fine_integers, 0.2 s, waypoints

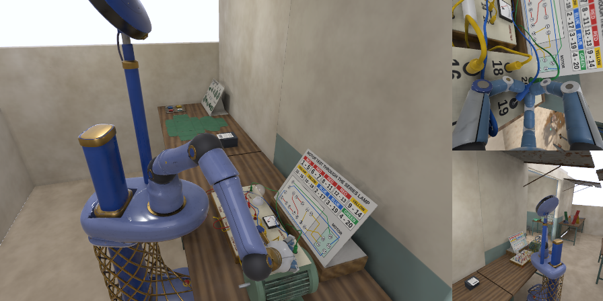R 523 -239 218, 48 66 -58, 87 -28 41, 7, tips 0 -14 133, 7 8 131, -6 7 131. Base. Camera 343 -822 909, -4 88 -48, 100 5 1
52324,-23865,21798,-19670,-17555,-13299,691,0,-1401,13273,736,764,13113,-629,745,13128,0,0,0

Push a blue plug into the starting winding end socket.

51812,-24520,21967,-20320,-16848,-13219,0,0,-573,12827,36,57,12512,-36,39,12526,3,-25,-2
